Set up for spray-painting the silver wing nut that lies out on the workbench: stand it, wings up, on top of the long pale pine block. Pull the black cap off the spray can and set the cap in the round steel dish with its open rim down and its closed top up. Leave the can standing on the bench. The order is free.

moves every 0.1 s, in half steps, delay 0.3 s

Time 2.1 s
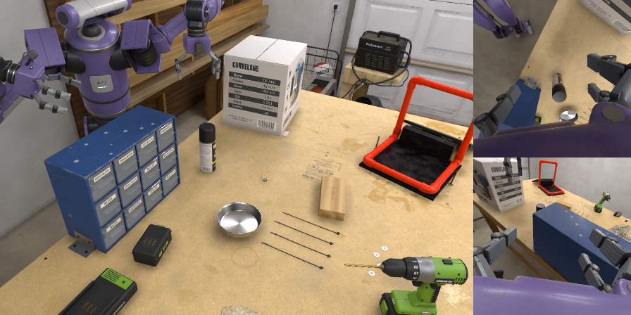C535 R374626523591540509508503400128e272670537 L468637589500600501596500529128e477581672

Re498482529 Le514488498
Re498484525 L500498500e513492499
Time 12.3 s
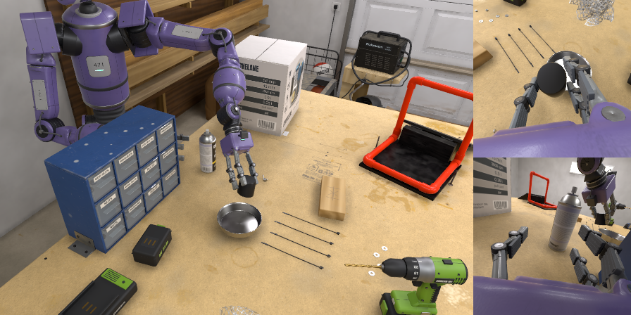C535 R452700565600503492492500400095e309699587 L515692493526565428416478450055e491611614

R501504502 L477498442516500486500
L488498468509500492500
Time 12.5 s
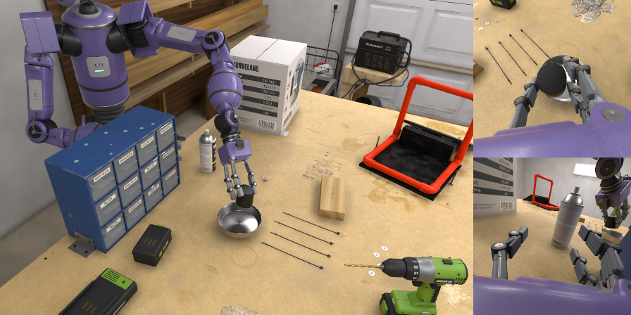C535 R450701566600502495495500400095e304696580 L512692482527567431412488453055e485609600

hold
hold
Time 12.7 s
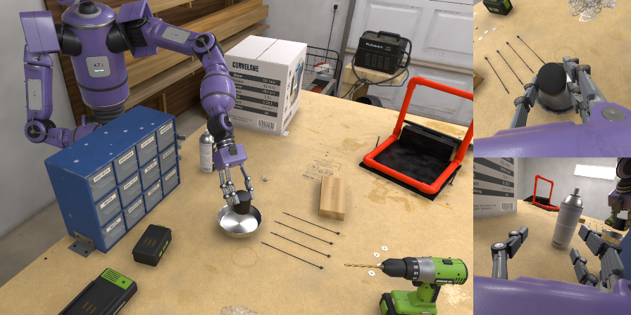C535 R450701566600502496496501400096e304695578 L510692475531570436412496453055e478609590

hold
hold
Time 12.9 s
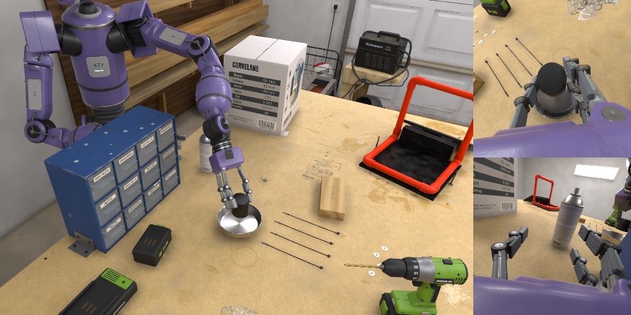C535 R450701566600502496496501400096e304695578 L509691472533571438412500453055e474610585

hold
hold
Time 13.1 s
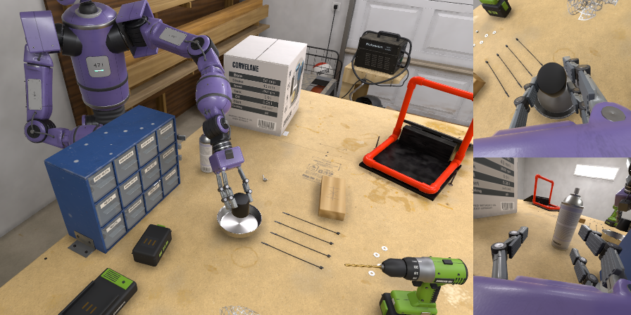C535 R450701566600502496496500400095e304695578 L509691472533571438412500453055e474610584

L503502501
hold
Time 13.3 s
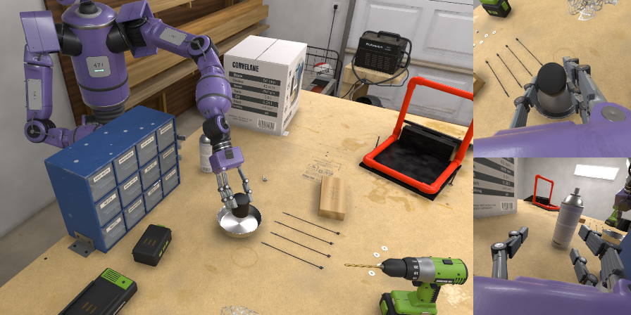C535 R450701566600502496496500400096e304695578 L509691472533571438412500453055e474610584

hold
hold
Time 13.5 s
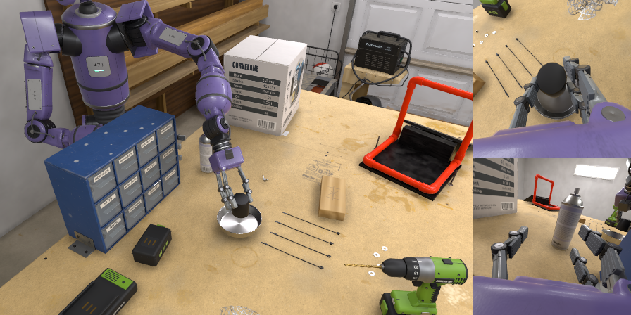C535 R450701566600502496496500400095e304695578 L509691472533571438412500453055e474610584

L500522500
L502544499
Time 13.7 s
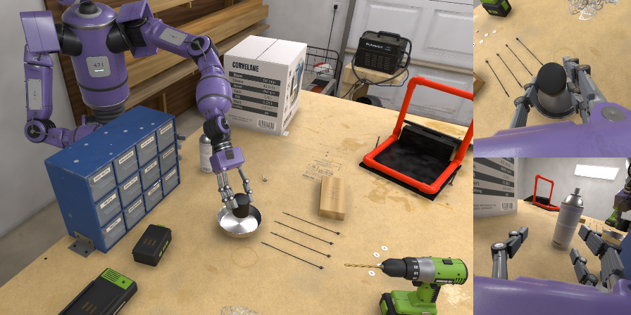C535 R450701566600502496496500400095e304695578 L509692472533571438412500453055e474610585

L504556498
L505548498499500498500
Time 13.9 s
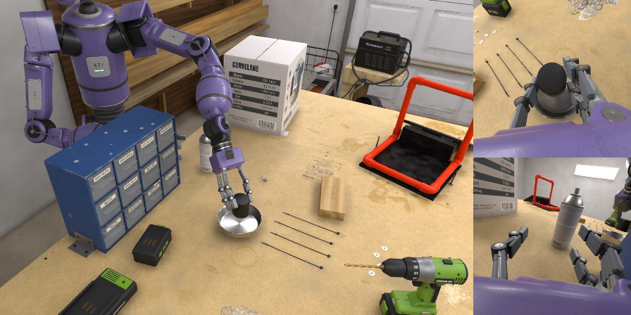C535 R450701566600502496496500400096e304695578 L509692472533571437412500453055e474610585

L502538499
L500526500
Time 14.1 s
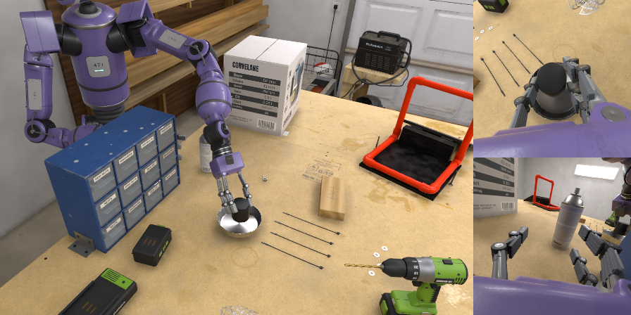C535 R450701566600502496496500400095e304695578 L509698472533571438412500453055e473614583

L502518499
L500516500500500500523
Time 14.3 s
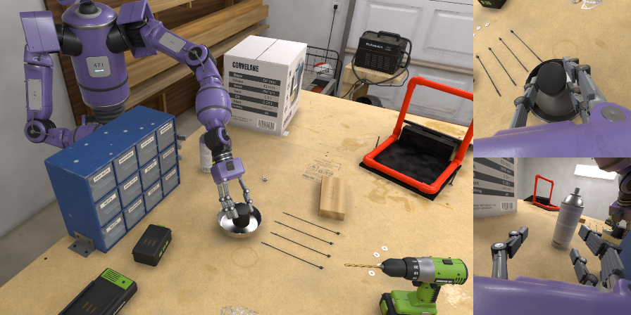C535 R450701566600502496496500400096e304695578 L510703472533571438412500453055e472618582

L500510500
L500504500
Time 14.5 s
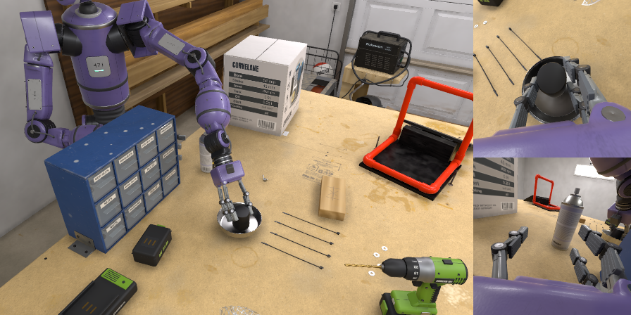C535 R450701566600502496496500400096e304695578 L510705472533571438412500453055e471620582

hold
hold
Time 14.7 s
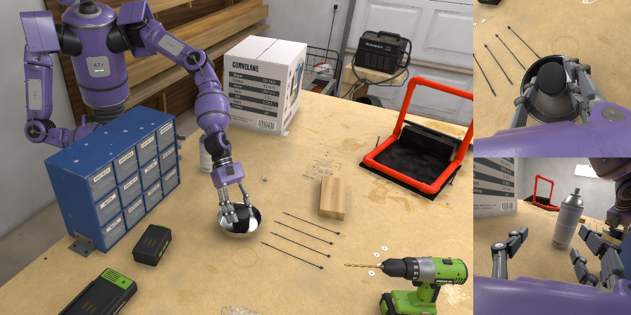C535 R450701566600502496496500400095e304695578 L510707472533571437412500453055e470622581

hold
hold
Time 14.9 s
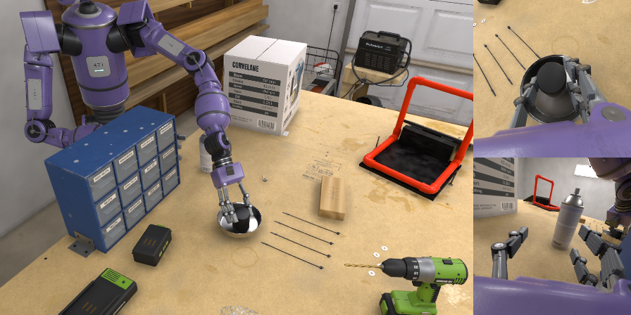C535 R450701566600502496496500400096e304695578 L510707472533571437412500453060e470622581

hold
hold
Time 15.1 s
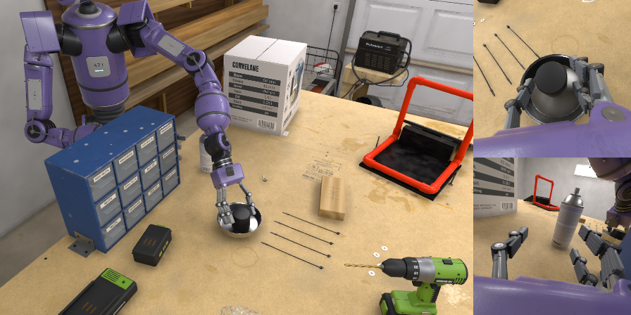C535 R450701566600502496496500400096e304695578 L510707471533571438412500453078e470622581

L496486506e509476505
L493470514e519458513
L491458519
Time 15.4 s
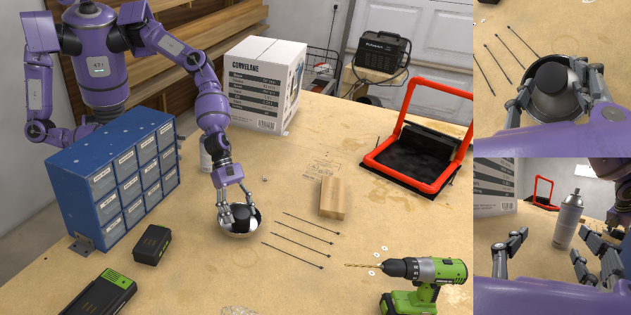C535 R450701566600502496496500400095e304695578 L510707472533571437412500453078e470622581

L488456523
L489452525
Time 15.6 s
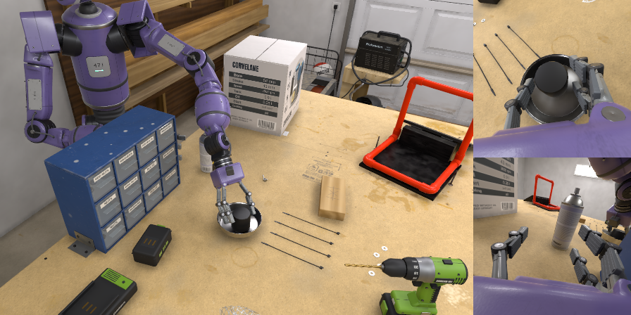C535 R450701566600502496496501400095e304695578 L509705472533570437412500453078e472618582

L489446525
L491444524
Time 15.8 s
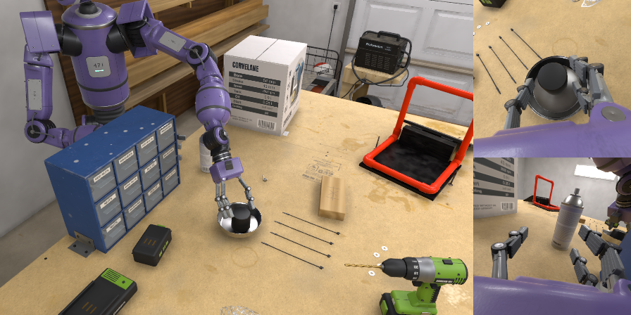C535 R450701566600502496496500400095e304695578 L509702474534570437412500453078e474615584

L492450521
L495470513
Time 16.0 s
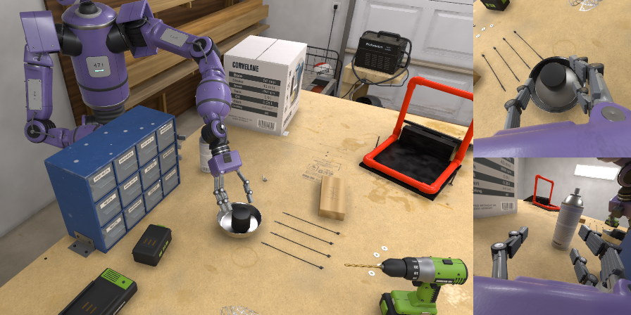C535 R450701566600502496496500400095e304695578 L507696477534570437412500453078e477610587

hold
hold
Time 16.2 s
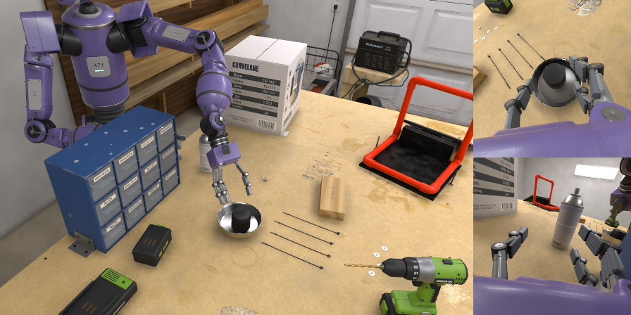C535 R450701566600502496496500400096e304695577 L506690479534570437412500453078e479605591

hold
hold
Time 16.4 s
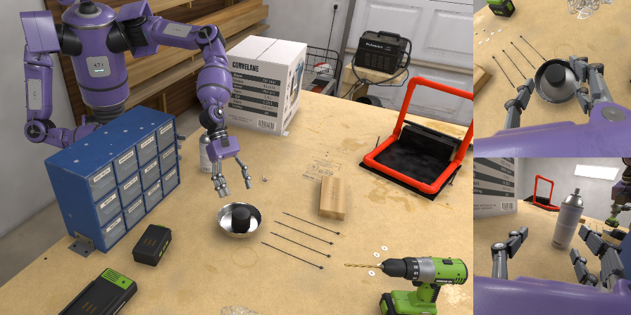C535 R450701566600502496496500400096e304695577 L506686481533570437412500453078e481602594

hold
hold
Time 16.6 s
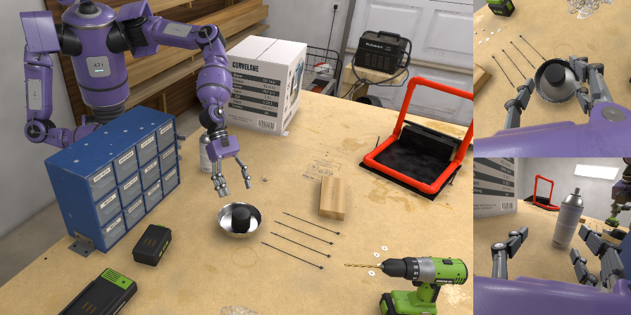C535 R450701566600502496496501400095e304695578 L506687481533571438412500453078e481602593

L499500498
hold
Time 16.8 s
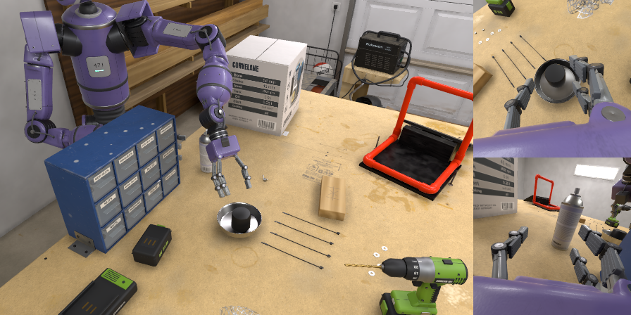C535 R450701566600502496496500400096e304695578 L506686481533571438412500453078e481602593

L498498501
hold
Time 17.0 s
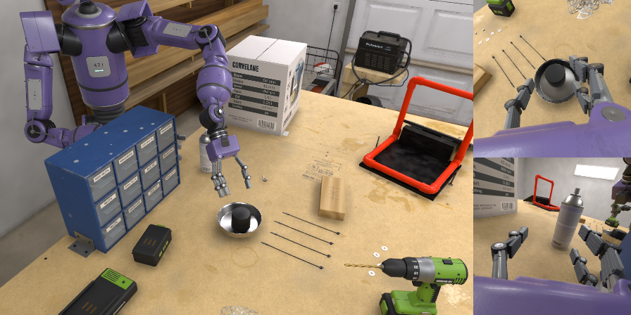C535 R450701566600502496496500400095e304695578 L506686481533571438412500453078e481602593

hold
R500498500 L502498499
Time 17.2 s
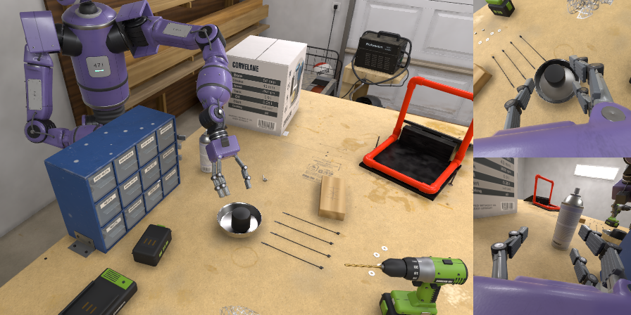C535 R450701566600502496496500400095e304695578 L506686481533571438412500453078e481602593

Re500512509 L502496499
R500498500e500522515
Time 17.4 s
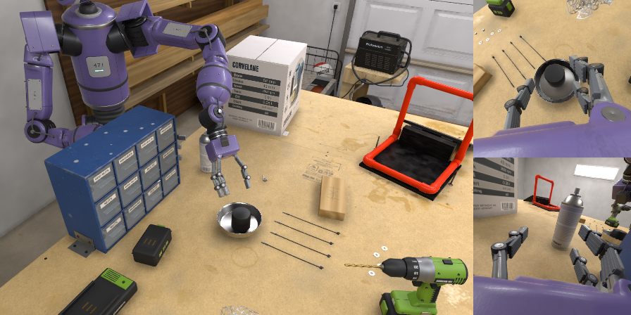C535 R450701566600502496496500400095e304695578 L505686481533571437412500453078e481602594

R500500500498500501500e502530519 L498500501e514500502
Re503536521 L499492498e515500504
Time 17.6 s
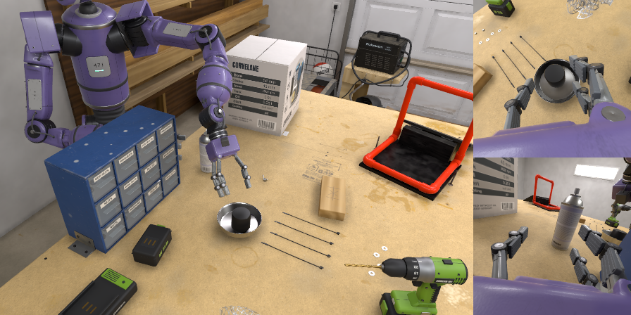C535 R450700566600502496496500400095e304695578 L506686481533571437412500453078e481602594

R499496498e505544526 Le518504507
Re508550529 Le521510508
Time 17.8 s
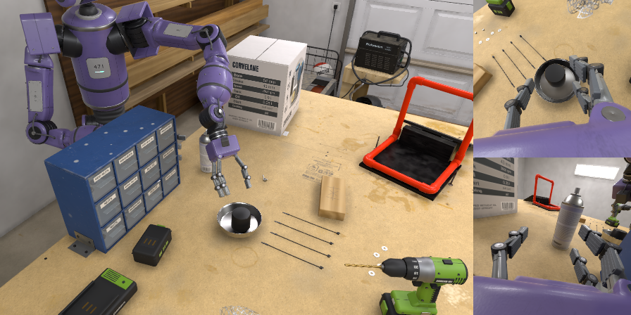C535 R450701566600502496496500400095e304697579 L505686481533571438412500453078e482602594

Re511554530 Le522514510
Re515556528 Le520516511
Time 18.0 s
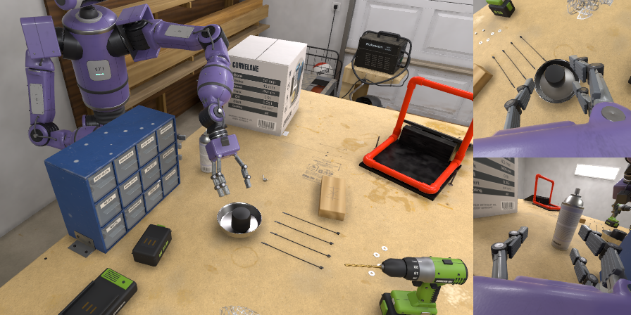C535 R450701566600502496496500400095e305701581 L505686481533571438412500453078e483602594

Re517558530 Le518520512
Re520558526 Le516524512
